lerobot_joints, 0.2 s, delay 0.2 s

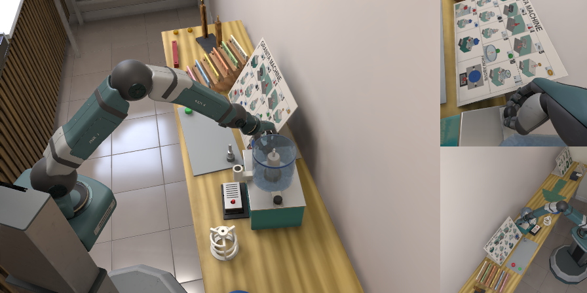R joints 46 44 93 3 -25, 508 -473 951, -12 -24 -96, 89 -46 0, 18, tips 11 30 124, 23 62 125, 5 62 125. Torso joints 692. Base. Camera -386 -654 1954, 63 25 -74, 31 -95 -6
{"j1.pos": 46.5, "j2.pos": 44.3, "j3.pos": 93.3, "j4.pos": 2.7, "j5.pos": -24.6, "grip.pos": 18, "thumb_x.pos": 10.9, "thumb_y.pos": 29.6, "thumb_z.pos": 123.6, "index_x.pos": 23.5, "index_y.pos": 62.0, "index_z.pos": 125.2, "middle_x.pos": 5.3, "middle_y.pos": 62.4, "middle_z.pos": 124.7, "t1.pos": 692.2, "forward.pos": 0.0, "left.pos": 0.0, "turn_left.pos": 0.0}

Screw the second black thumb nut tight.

{"j1.pos": 46.9, "j2.pos": 44.2, "j3.pos": 92.9, "j4.pos": 3.8, "j5.pos": -21.2, "grip.pos": 3, "thumb_x.pos": 24.9, "thumb_y.pos": 66.6, "thumb_z.pos": 105.6, "index_x.pos": 20.5, "index_y.pos": 44.0, "index_z.pos": 117.2, "middle_x.pos": 5.3, "middle_y.pos": 47.4, "middle_z.pos": 117.7, "t1.pos": 692.4, "forward.pos": 0.0, "left.pos": 0.0, "turn_left.pos": 0.0}
